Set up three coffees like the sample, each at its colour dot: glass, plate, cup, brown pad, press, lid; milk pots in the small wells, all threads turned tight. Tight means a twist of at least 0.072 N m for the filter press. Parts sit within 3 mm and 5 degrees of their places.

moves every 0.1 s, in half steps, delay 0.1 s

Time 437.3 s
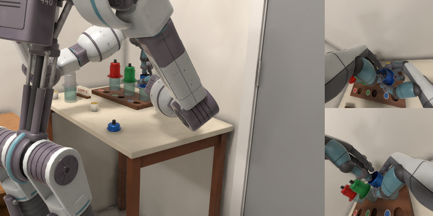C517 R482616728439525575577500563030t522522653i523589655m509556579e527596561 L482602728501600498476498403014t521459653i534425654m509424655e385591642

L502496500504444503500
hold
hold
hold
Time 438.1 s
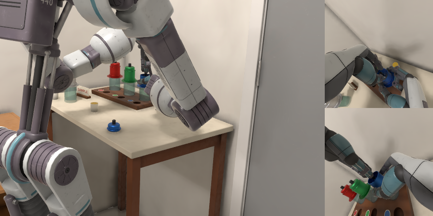C517 R482616728439525575577500563030t522522653i523589655m509556579e527596561 L482601728500600500510500401014t522459653i534425654m509424655e398592639

Lt499528503i496469504m498520475
Lt500540501i493456500m498520456
Lt501541498i489460495m501513449
Lt501530495i493475494m501503468
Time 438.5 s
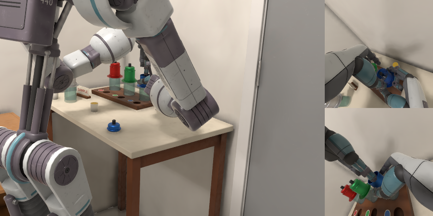C517 R482616728439525575577500563030t522522653i523589655m509556579e527596561 L482601728500600500510500401054t521490656i529388658m508446619e398592639

Li495489496m501501486
Li498497499m500499494
Lm500499496
Lt500499501i500503501
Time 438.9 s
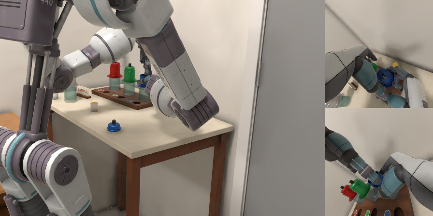C517 R482616728439525575577500563030t522522653i523589655m509556579e527596561 L482601728500600500510500401084t522513652i522370653m508446595e398592639

L500494500t500490502i500511502
L500484500498500498500t500486502i500514502
L498480502498504489500t500485501i500514501
L495484503496510479500t500490500i500512500
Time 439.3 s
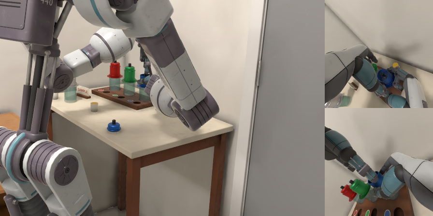C517 R482616728439525575577500563030t522522653i523589655m509556579e527596561 L482599728501600500510500400068t522502654i522383655m508446593e398592640

L491490504495514471500t500491500i500511500
L491490504494516466500t500490500i500511500
L491492504494518464500t500489500i500511500
L491492504494518464500t500490500i500511500
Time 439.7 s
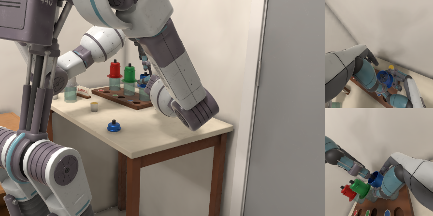C517 R482616728439525575577500563030t522522653i523589655m509556579e527596561 L482596728521598495499495400048t522490654i522397655m508446593e393595637

L491494506494516464500t500491500i500511500
L491496506494516464500t500491500i501511500
L490500508494518464500t500491500i501511500
L488506508492518464500t500490500i501511500
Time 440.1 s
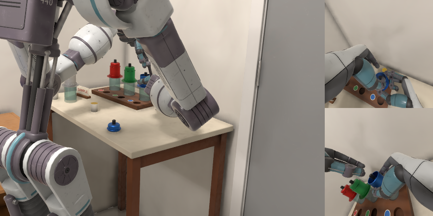C517 R482616728439525575577500563030t522522653i523589655m509556579e527596561 L481595729543590488486494401030t522479654i522411655m508446593e387598633

L490508508492516464500t500490500i500505500
L491514506494516464500t500497500i500501500
L495516505494516464500t500496499i500506499m500500499
L495520505494516464500i500502500m500500499
